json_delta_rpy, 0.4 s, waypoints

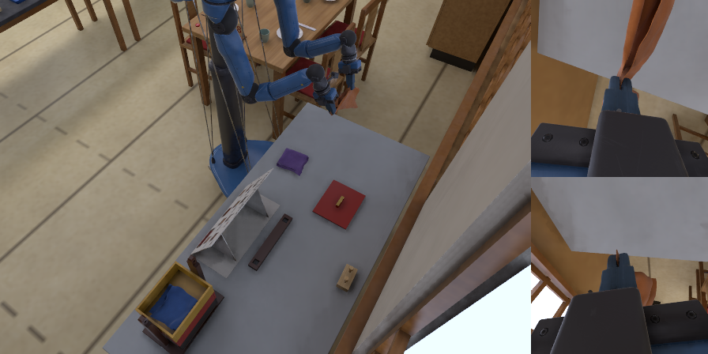R 515 -36 304, 38 21 -90, -92 3 -38, 2. L 512 161 294, 36 -23 -90, -93 -9 -35, 2. Base. Camera 947 -1230 1531, -32 48 -82, 83 55 0

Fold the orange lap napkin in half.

{"right": {"position": {"x": -1.2, "y": 0.9, "z": -2.0}, "rotation": {"roll": 0.0, "pitch": 0.8, "yaw": -2.8}, "grip": 0.01}, "left": {"position": {"x": 0.1, "y": 1.7, "z": 6.3}, "rotation": {"roll": 2.2, "pitch": -0.6, "yaw": 0.2}, "grip": 0.05}, "base": {"forward": 0.0, "left": -0.1, "turn_left": 0.0}}
